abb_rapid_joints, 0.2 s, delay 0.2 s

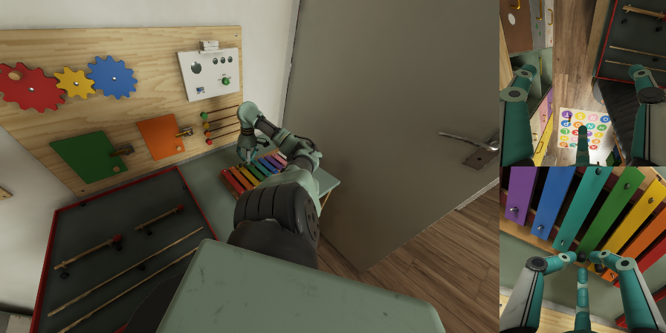R joints -30 64 53 89 118 -137 -22, 223 -688 78, 0 0 -100, 64 77 0, 23, tips 0 -20 146, 17 10 146, -17 9 147. L joints 113 19 -103 70 -105 113 -79, 577 117 291, 0 0 -100, 0 -100 0, 142, tips 0 82 147, 71 -41 147, -71 -41 147. Torso joints 248. Base. Head -75 41. Camera 47 -84 592, 20 -72 -66, -96 -27 0
T_ROB_R: MoveAbsJ [-30.5,63.5,53.4,88.8,117.8,-137.5,-21.7], vmax, fine, tool0;
T_ROB_R: g_MoveTo 23.0;
T_ROB_R: Set_thumb [0.0,-19.8,146.0];
T_ROB_R: Set_index [16.7,9.7,146.1];
T_ROB_R: Set_middle [-17.0,9.5,146.5];
T_ROB_L: MoveAbsJ [112.9,19.0,-103.4,69.7,-105.1,113.0,-78.5], vmax, fine, tool0;
T_ROB_L: g_MoveTo 142.1;
T_ROB_L: Set_thumb [0.0,82.0,146.6];
T_ROB_L: Set_index [71.1,-41.0,146.5];
T_ROB_L: Set_middle [-71.1,-41.0,146.5];
Set_torso [248.4];
Set_base [0.0,0.0,0.0];
Set_head [-74.6,41.4];

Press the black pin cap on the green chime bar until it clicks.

T_ROB_R: MoveAbsJ [-31.4,64.1,54.2,88.9,118.9,-137.8,-21.1], vmax, fine, tool0;
T_ROB_R: g_MoveTo 15.1;
T_ROB_R: Set_thumb [0.0,-15.8,146.0];
T_ROB_R: Set_index [13.7,7.7,146.1];
T_ROB_R: Set_middle [-13.0,7.5,146.5];
Set_base [0.1,0.1,0.0];
Set_head [-74.4,41.5];
